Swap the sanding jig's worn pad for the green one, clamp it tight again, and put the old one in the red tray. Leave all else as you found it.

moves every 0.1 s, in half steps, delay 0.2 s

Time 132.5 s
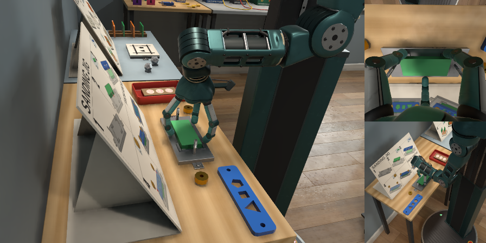C531 R515599408500600500476500403087t500449652i545526652m455526652e575529399

R514430473499486508500t500501500i499499500m501499500
R521444459500478513500
R526468450501470517500
R528486443500466518500
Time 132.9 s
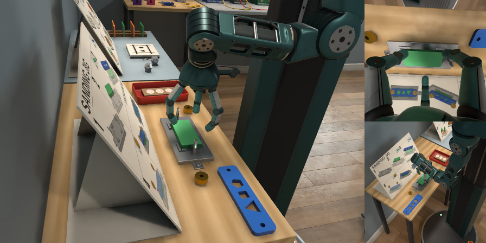C531 R516587406497600499481499402081t500451652i542524652m458524652e580530399

R530492442500468518500
R527492441498468517500
R525494440499466514500
R527496439500464510500
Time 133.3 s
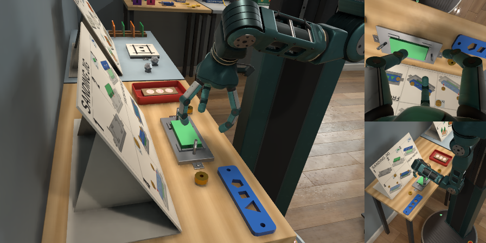C531 R521583394484599498503499400083t500450652i543525652m457525652e592531401

R529498437501464504500
R527502436503464497500
R526506437504464492500
R524508438507466486500
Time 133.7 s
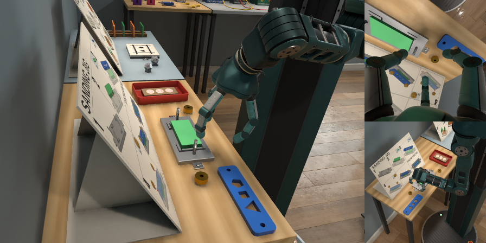C531 R527582382478597494528501404083t500450652i543525652m457525652e598530406

R524508441508468485500
R522510442508468485500
R521516444507468484500
R521532447507470484500
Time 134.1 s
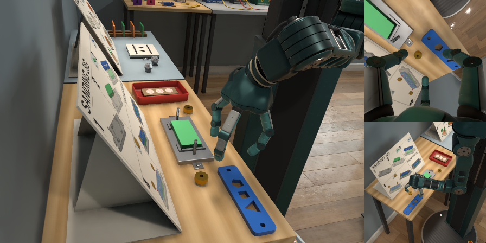C531 R532583369486599495551503414084t500450652i543525652m457525652e594531404

R519548453507474486500
R513550471504484492500
R505542488502492496500
R503524497
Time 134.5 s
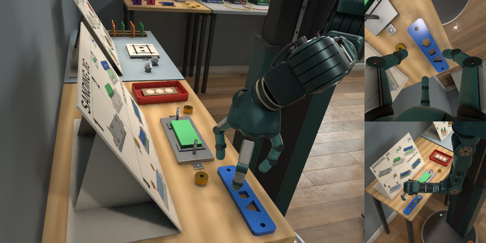C531 R537590358498600500568501427084t500450652i543525652m457525652e589531399

hold
R500500500
hold
hold
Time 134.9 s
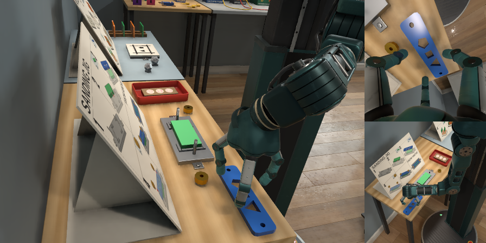C531 R538595356500600501571501430084t500450652i543525652m457525652e588531397

hold
R498512501
R498526501
R500534500
R500534500498498501500t500503500i498499500m502499500
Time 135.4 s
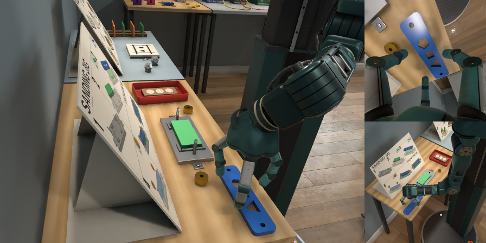C531 R538597356500600500571500429084t500450652i543525652m457525652e588531397

R500528500t500508500i493496500m507496500
R500520500t500512500i490494500m510494500
R500510500t500512500i490494500m510494500
Rt500506500i490494500m509495500
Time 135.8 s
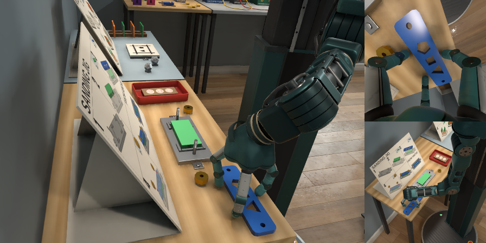C531 R538603356499600500571500430075t500455652i540523652m460523652e588531397

R497506500500500500500t500505500i490494500m504498500
Rt500499500i500500501m504498500
Rt500504499i496497499m504498499
Rt500510497i487492496m512493496
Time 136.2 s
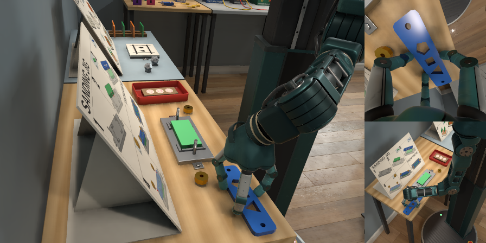C531 R538603356501600500572500430062t500463652i538522653m467519652e587530396

R500506500t500516495i478488494m519489493
Rt500515495i477487493m519489493
hold
Ri477487494m513492495
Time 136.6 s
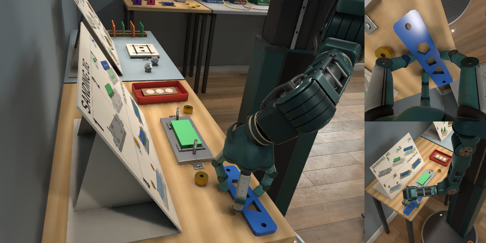C531 R538604356501600500572500430053t500469651i538522652m475515650e587531396

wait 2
R501484502t500510497
R501462502
R497432505
R490414516
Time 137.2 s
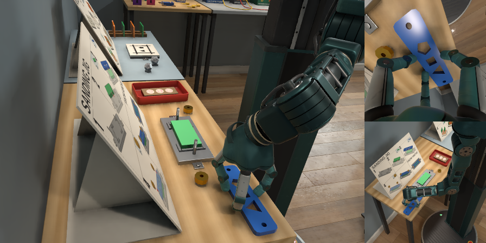C531 R538603356501600500572500430051t500471650i539522652m476514650e588531396

R476424543500502503500
R459448570500502503500
R449472586500500503500
R446488594500500503500
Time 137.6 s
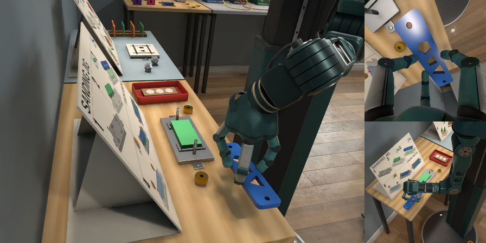C531 R535588360499600499571500430050t500472650i539523652m476514650e590531400

R444498596501502504500
R444500596
R445500593501500502500
R445502593502500499500
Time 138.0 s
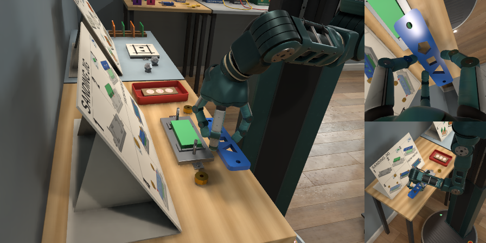C531 R524584379498600498571501429050t500472650i539523652m476514650e594531403

R443504591503500497500
R450508583503502497500
R465518558
R482526528
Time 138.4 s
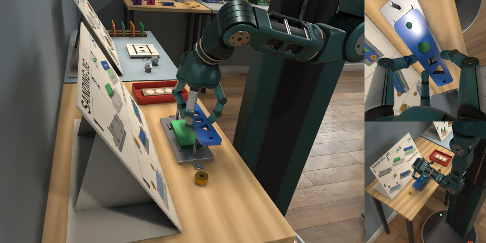C531 R513584398499600499571500429050t500472650i539523652m476514650e590531400

R495520509
hold
hold
hold
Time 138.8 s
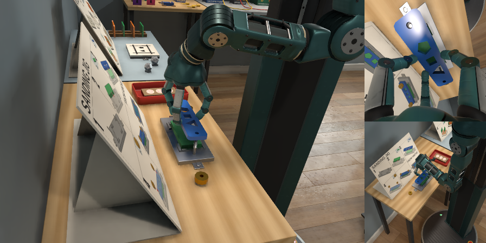C531 R508588406500600499570500429050t500472650i539523652m476514650e586531400

R497508500500498500500
R496514498500496500500
R499514498
R499510498
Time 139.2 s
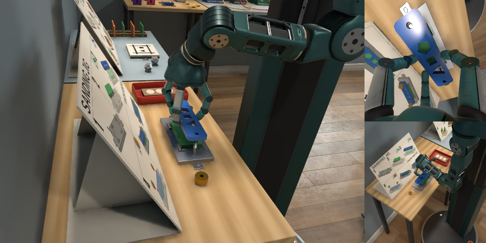C531 R508589406499600500570500429050t500472650i539523652m476514650e586531400

R500506500
R500502500
hold
hold
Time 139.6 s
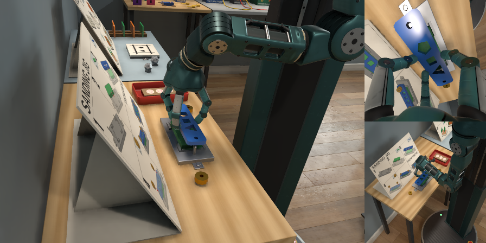C531 R507592406499600500571500430050t500472650i539523652m477514650e586531400

R500514500
R500526500t500507497
R500528500t500501499i482490496m505497498
R500522500t500489501i493496499m492505501
R500512500t500481502i501501500m483510502
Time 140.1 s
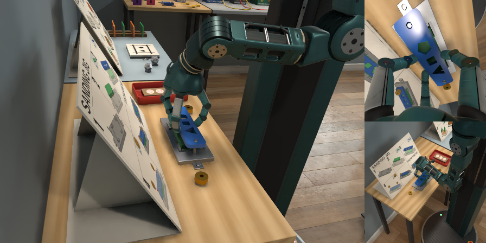C531 R507594406500600500571500430050t500473650i539523652m477514650e586531400

Rt500480502i503502500m482510502
R499502498500500500500m484509501
Rt500496500m494503500
hold
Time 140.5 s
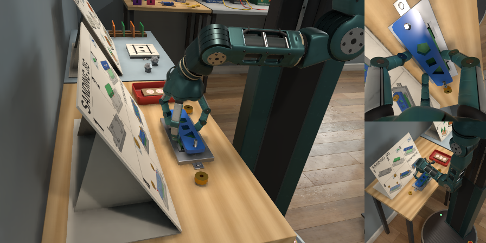C531 R508597406500600500571500430072t500455652i540523652m463521652e586531400

Rm501499500
hold
R507500502
R508500504
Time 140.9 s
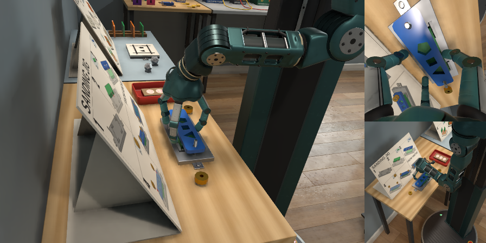C531 R507597406500600500571500430081t500451652i542524652m457525652e585531400

R507500502
hold
hold
hold
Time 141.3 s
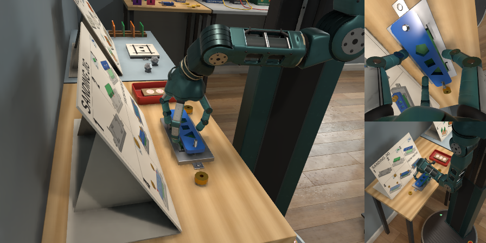C531 R509597407500600500571500430081t500451652i542524652m458524652e587531400

R503500500
R506500501
R507500502
R504502502
hold
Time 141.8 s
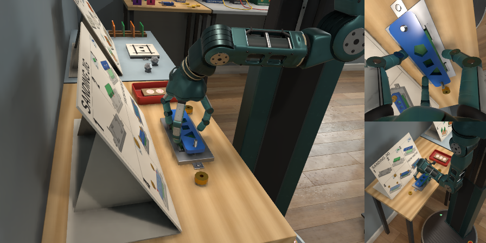C531 R509597407500600500571500430081t500451652i542524652m458524652e587531400

hold
hold
R497500500
hold
hold
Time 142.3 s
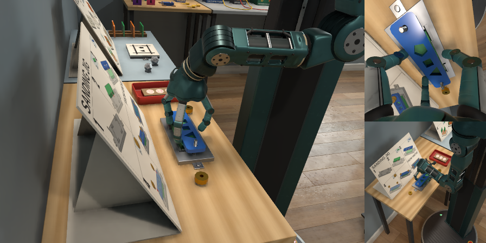C531 R510598407500600500571500430081t500451652i542524652m458524652e588531400

hold
R500484500
R500464497t500503500i498499500m502499500
R503444487500496500500t500508500i493496500m507496500
R507436471500492500500t500512500i490494500m510494500
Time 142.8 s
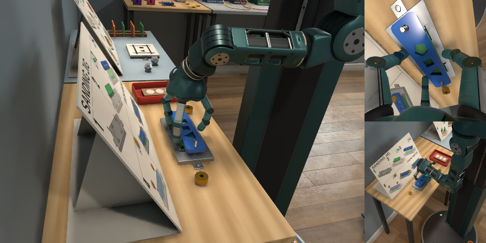C531 R509597407500600500571500430081t500451652i542524652m458524652e587531400

R515454443500486500500t500511500i490494500m510494500
R520482418499482498500t500511500i490494500m510494500
R525498404499478498500t500502500i497498500m503498500
R526500403500476500500t500507498i490494497m509495497
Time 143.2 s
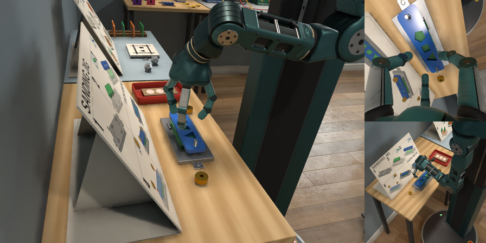C531 R511585401499600500575501434060t500462652i534519652m466520652e590531400

R526504403500476500500t500503500i497498500m503499500
R523508406499478498500t500504499i495497499m505497499
R520528421499482498500t500508498i490494497m511494497
R514546442499486498500t500500501i499500500m500500501
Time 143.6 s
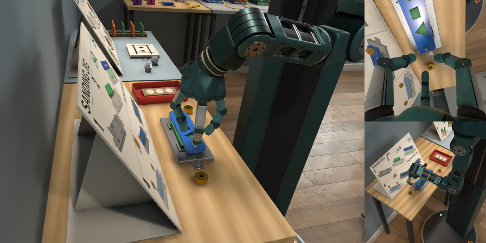C531 R516585381499600501585501447042t500470651i525514651m474515651e591531401

R509550467t500505499i494496498m506497498
R503538485497498500500t500495502i507504503m494504503
R500522497
hold
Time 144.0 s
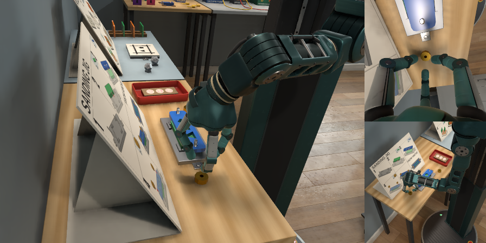C531 R520593368500600501590500456034t500473651i521512650m479512651e588531399

hold
hold
R500516500
R502530499500498500500t500503500i497498500m503498500
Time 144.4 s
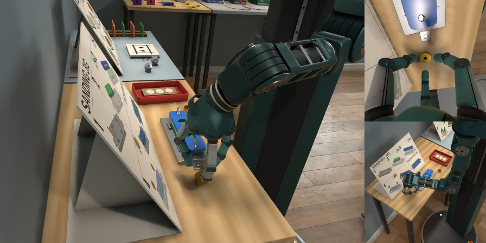C531 R520596367500600500590500456043t500470652i526515653m474515653e588531399

R503536500t500505500i495497500m505497500
R500532500
R500520500t500505500i495497500m505497500
Rt500505500i495497500m505497500
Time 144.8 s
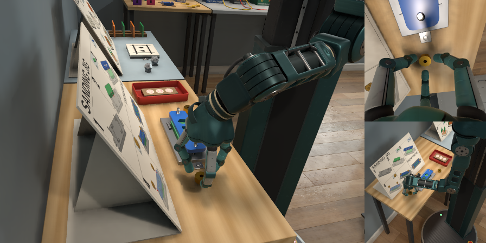C531 R520600367500600500590500457039t500472652i524514653m476514653e588531399

R500500500t500505500i495497500m505497500
Rt500505500i495497500m505497500
Rt500501500i498499499m502499499
Rt500505498i492496496m508496496
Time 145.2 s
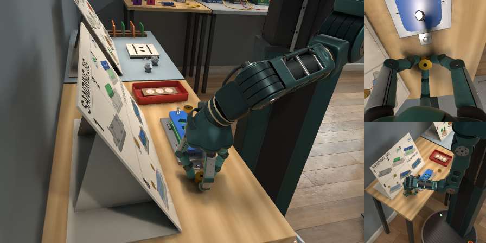C531 R520603367500600500590500457027t500478653i519511653m482511653e587531398

R500498500t500510495i486492492m514492492
R500484500t500514493i482490490m517490490
R501464502t500513494
R499442508500496500500
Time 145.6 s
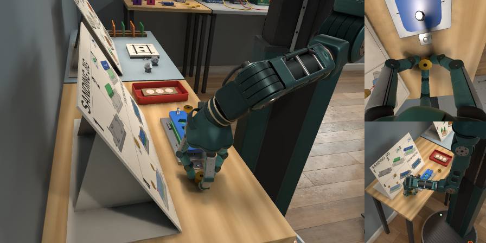C531 R520603367500600500590500457024t500479652i518510653m483510652e587531398

R498428517500490500500m516491492
R496430532500480500500
R493442548500472500500
R490460557500468500500
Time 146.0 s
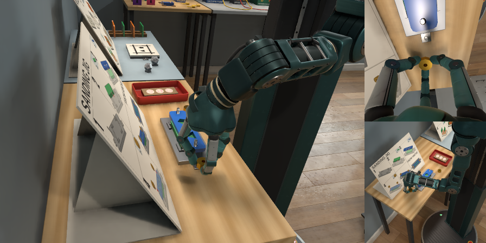C531 R520592369500600500591500460023t500480652i518510652m484509652e590531400

R490476557500468500500
R492486553500468500500
R494492549501472502500
R495494538501478502500
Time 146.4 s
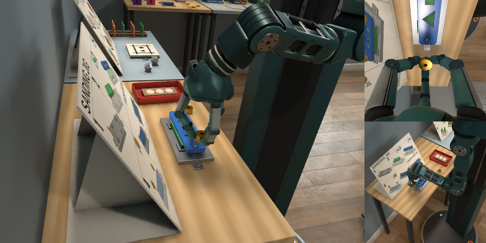C531 R518583380500600499598500480023t500480652i518510652m484509652e596531403

R496496527501486502500
R497496513501492502500
hold
hold
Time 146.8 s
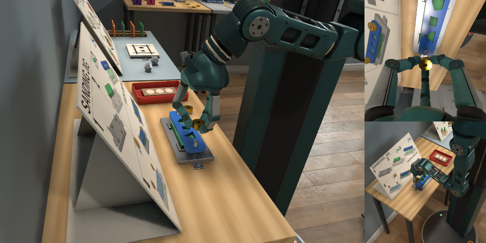C531 R517582388499600499600500496023t500480652i518510652m484509652e599530402

R500500500
R500502500
R500518500
R500532500500500497500
R500538500
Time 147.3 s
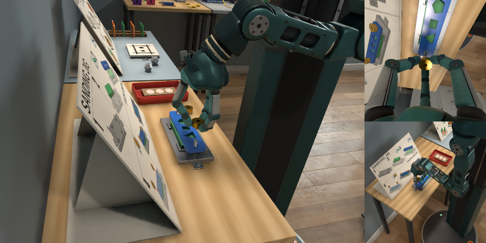C531 R517582388499600500600501498023t500480652i518510652m484509652e599530402

R500534500
R500526500
R501516502
R500506500
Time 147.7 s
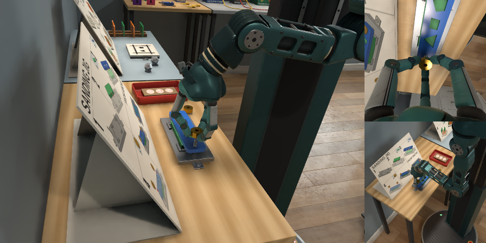C531 R517589388501600500600499498023t500480652i518510652m484509652e598530402

hold
hold
R500506500
R500510500
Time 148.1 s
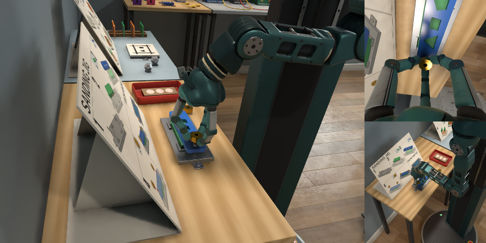C531 R517591388500600500600500498023t500480652i518510652m484509652e599530402

R502512499
R502510499
hold
hold
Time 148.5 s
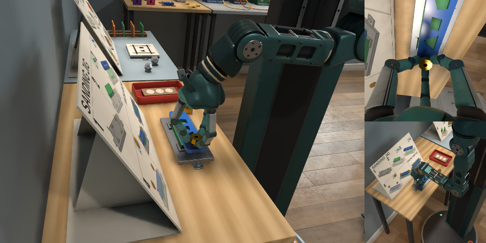C531 R517593388500600500600500498023t500480652i518510652m484509652e598530402

hold
R503500500500538500500
R503500500500574500500i483489490m517492491
R501500502500596500500m516492491
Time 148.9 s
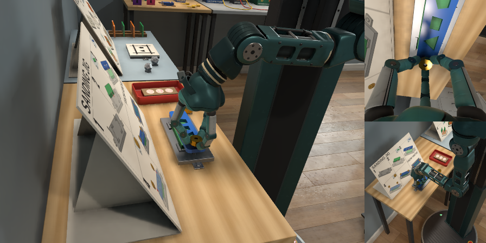C531 R517593388500600500600500498023t500480652i518510652m484509652e599530402

R503500500500606500500m516492491
R503500500502612499500t500513494i482489490m517492491
R503498500502612499500i482489490m517491491
R503498500500612497500t500514494i482489490m518491491
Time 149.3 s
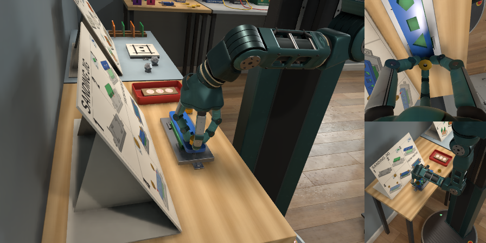C531 R517593388500600499580500440023t500480652i517510652m484509652e593531401

R503500500500610497500t500513494i483489490m517492491
R503498500500584497500t500506497i491495496m509496496
R503498500502544499500t500499500i500500501m501500500
Rt500499500i501500500m499500500
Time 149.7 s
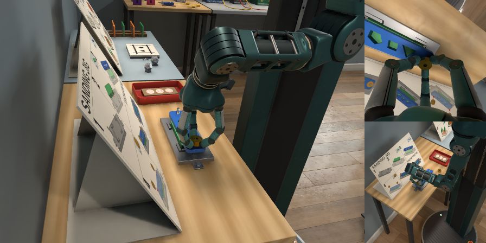C531 R516593388499600500512500401023t500480652i517510652m484509652e580530396

R504500499499498498500t500498500i501501500m499501500
R502500499499468498500t500498500i502501499m499501499
R502500499500428500500t500497500i503502500m498501499
R500500500500400500500t500492500i507504500m492504499
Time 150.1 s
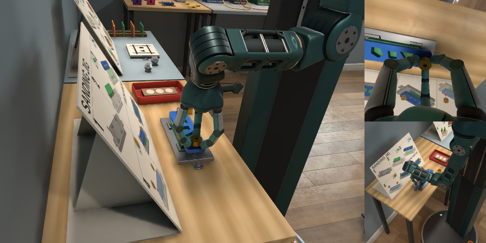C531 R517593388500600500493500400027t500477652i518511653m481511653e577529395

R500500500498390501500t500494500
R500498500500388503500m495503500
R501498502500390503500
R498498501500394503500
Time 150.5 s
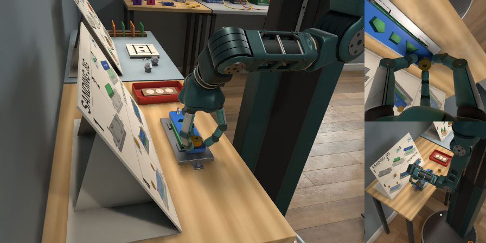C531 R517593388501600500553499415040t500471652i524514652m475514652e586531399

R498500501498398501500
R497498500498416504500t500504500i496498500m503498500
R497498500498452504500t500510500i491495500m508495500
Rt500503499i496497498m504498499
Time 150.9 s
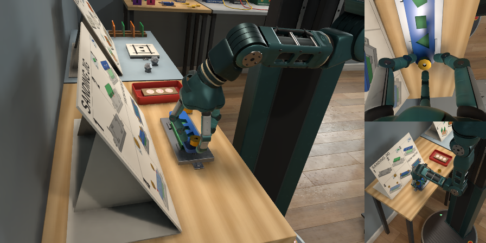C531 R517593388502600500597498476043t500470652i526515653m474515652e597530402

Rt500515494i480489490m519489491
Rt500503500i497498500m502499500
R500500500500504500500t500497502i503502502m497501502
R500500500500518500500t500512494i484491491m515492492
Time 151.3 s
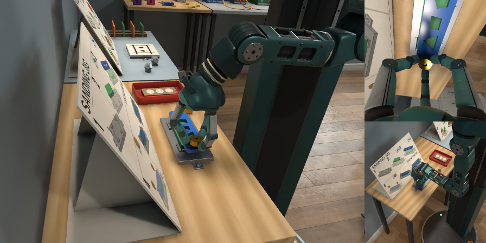C531 R517593388500600500600500497026t500478651i518510651m482510650e599530402

R500502500500552500500t500527483i466480473m533481475
R500500500500582500500t500536475i459476461m540477462
R500498500502598499500i459476461
R501498502502606499500
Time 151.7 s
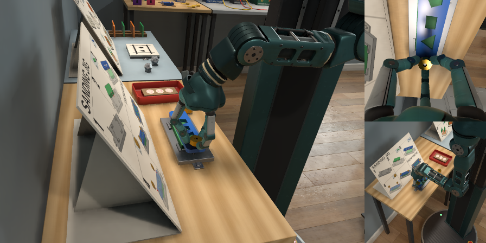C531 R517593388500600499598500480022t500479651i517510651m484509650e598530403

R503498500500610500500i459476461
R503498500500610500500
R503498500499610498500
R503498500500602497500t500526484i466480473m532482475
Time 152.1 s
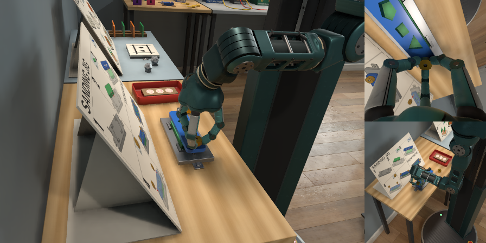C531 R516594388500600500559500419021t500480650i517510650m485509649e588531400

R503498500502568499500t500509496i487492494m512493494
R504498499502528499500t500499500i500500501m500500501
R504498499t500499500i501500500m499500500
R503498500499490498500t500499499i501501499m499500499
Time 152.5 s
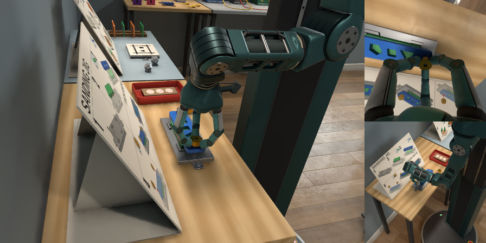C531 R516594388500600500495500400022t500480650i517510651m484509650e577529395

R503500500499452498500t500499499i502501499m499500499
R502500499500412500500t500497500i503502500m498501499
R502500499501392502500
R503500500500388503500m498501499
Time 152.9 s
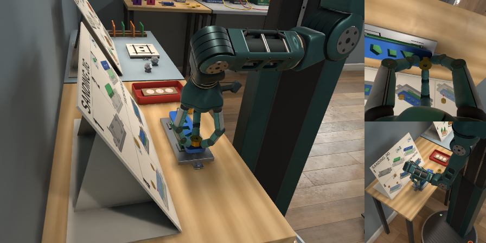C531 R517593388500600500505500400028t500477650i519511651m481511650e578530396

R501500502498388501500t500498501i504502501m496502501
R498498501498390501500t500497501i504502501m495503502
R497498500500394503500t500497501m496502502
R500498500500400503500t500498501i501501501m497502502
